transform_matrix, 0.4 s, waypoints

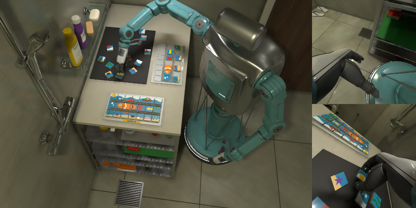R 466 -475 862, -1 1 -100, 86 52 0, 43, tips 15 18 124, 21 76 125, 4 76 125. L 213 190 472, -42 -51 -75, -87 -3 50, 96, tips 15 12 123, 21 -106 124, 4 -106 125. Base. Camera 954 572 2219, -31 -44 -84, -82 57 0
right matrix: -0.517 0.856 -0.008 0.466 0.856 0.517 0.006 -0.475 0.009 -0.004 -1.000 0.862; gripper: 0.043; thumb: 0.015 0.018 0.124; index: 0.021 0.076 0.125; middle: 0.004 0.076 0.125
left matrix: 0.281 -0.865 -0.415 0.213 -0.857 -0.031 -0.514 0.190 0.432 0.500 -0.750 0.472; gripper: 0.096; thumb: 0.015 0.012 0.123; index: 0.021 -0.106 0.124; middle: 0.004 -0.106 0.125
base: 0.000 0.000 0.000

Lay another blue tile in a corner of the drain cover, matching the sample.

right matrix: -0.487 0.874 -0.004 0.501 0.874 0.487 -0.002 -0.476 0.000 -0.004 -1.000 0.845; middle: 0.004 0.075 0.125
